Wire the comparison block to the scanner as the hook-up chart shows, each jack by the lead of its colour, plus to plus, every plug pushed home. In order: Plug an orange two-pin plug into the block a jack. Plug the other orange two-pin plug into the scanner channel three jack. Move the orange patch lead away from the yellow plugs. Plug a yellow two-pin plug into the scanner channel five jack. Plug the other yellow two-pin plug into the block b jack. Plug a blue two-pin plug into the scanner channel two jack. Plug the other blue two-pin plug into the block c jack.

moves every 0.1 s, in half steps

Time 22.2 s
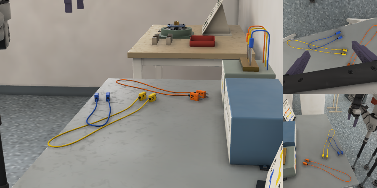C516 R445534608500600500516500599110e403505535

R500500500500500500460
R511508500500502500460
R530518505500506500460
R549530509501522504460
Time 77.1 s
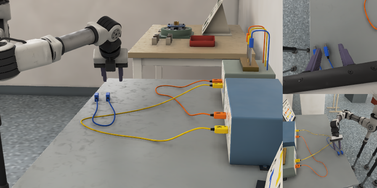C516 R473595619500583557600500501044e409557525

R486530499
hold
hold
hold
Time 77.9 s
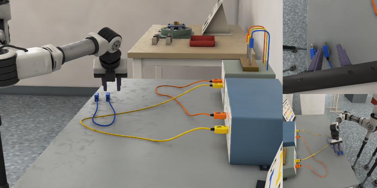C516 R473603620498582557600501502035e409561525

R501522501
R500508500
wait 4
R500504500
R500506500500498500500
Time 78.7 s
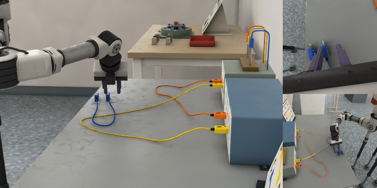C516 R473605620498582557600500502035e409562525

hold
hold
R492504500499500499500
R482504501
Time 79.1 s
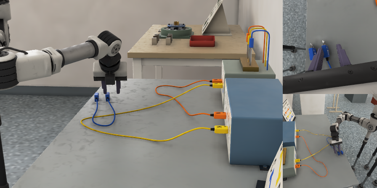C516 R471605620498582557600500503035e409563525

R477506499
R479510498
R485514498
R489518497
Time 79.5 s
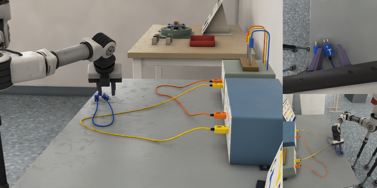C516 R467607620498583556600500503035e405563524

R494522497
R497524497
R499518499
hold
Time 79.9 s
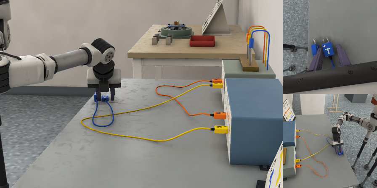C516 R467611619498583556600500503035e404565524

hold
hold
R500500500500500500465
hold
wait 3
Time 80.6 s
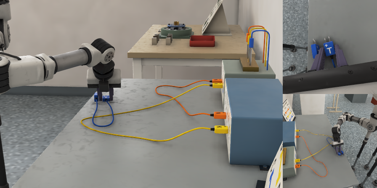C516 R467611619498583556600500503024e404565524

hold
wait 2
R500488500
R501466501
R512444492500504500500e503478497
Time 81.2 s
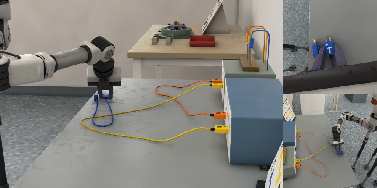C516 R467608619499583556600500503024e404564523

R526430476500514500500e495474494
R550436454501532499500e486470494
R575458434501552499500
R592480420503566500500
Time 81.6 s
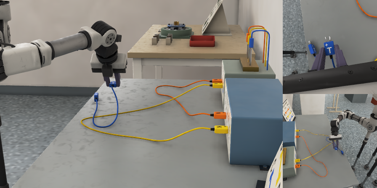C516 R477596611511582556598500481024e401558522

R597492413501572499500
R597498410500572500500
R597498408499574499500
R596498406500574497500
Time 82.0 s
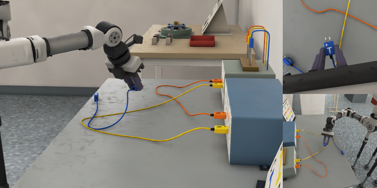C516 R497594592537582544576501435024e399552521

R594498408500574497500
R593498406499574499500
R592498405497574497500
R593500406497572497500e549476518
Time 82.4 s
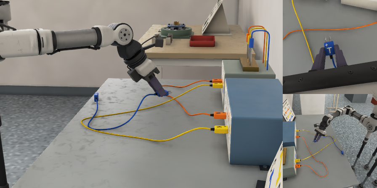C516 R516594573554582519533501406024e404545523

R594502408497572497500e563486524
R599512419499562499500e575496531
R604522439499544499500
R593530463499524499500
